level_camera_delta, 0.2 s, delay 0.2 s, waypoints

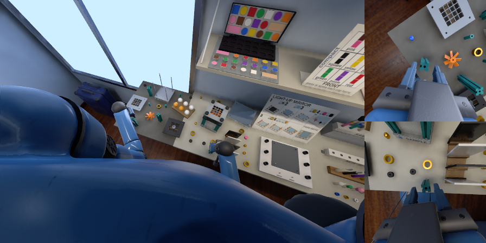R 214 792 207, 4 96 29, 99 0 -13, 44. L -385 793 432, -13 96 26, 89 0 46, 44. Base. Camera 935, 0 89 45, 100 0 0

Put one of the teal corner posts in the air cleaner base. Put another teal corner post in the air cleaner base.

R500533500499500499500 L500532500499502500500
